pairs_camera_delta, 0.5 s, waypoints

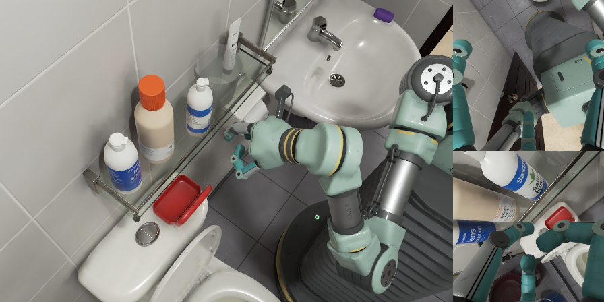R 9 -26 845, -66 -11 74, 55 60 58, 9, tips 0 0 146, 16 9 109, -17 10 108. L 506 132 498, -10 46 88, -80 -56 20, 142, tips 0 82 147, 71 -41 147, -71 -41 147. Camera 1955, 10 -46 -88

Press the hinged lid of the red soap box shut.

R: position x=-31 y=+132 z=+171 rotation rx=-4.1 ry=-1.9 rz=+5.9 grip=+1 thumb thumb_x=+0 thumb_y=+1 thumb_z=+0 index index_x=+0 index_y=+0 index_z=+0 middle middle_x=+0 middle_y=+0 middle_z=+0 | L: position x=+0 y=+0 z=+0 rotation rx=-0.1 ry=+0.0 rz=+0.0
